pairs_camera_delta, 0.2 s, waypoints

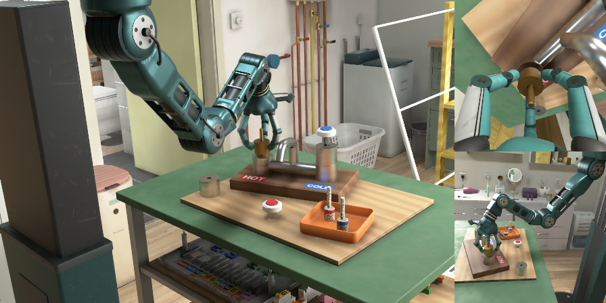R 98 -24 1614, 7 94 32, -24 33 -91, 45, tips 0 -30 152, 27 15 153, -27 16 152. Base. Camera 631, -6 -94 -32

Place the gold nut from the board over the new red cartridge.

position x=+0 y=+0 z=+0 rotation rx=-0.1 ry=-1.4 rz=-0.5 grip=+24 thumb thumb_x=+0 thumb_y=-14 thumb_z=+0 index index_x=+12 index_y=+7 index_z=+0 middle middle_x=-12 middle_y=+7 middle_z=+0 | base forward=+0 left=+0 turn_left=+0.0
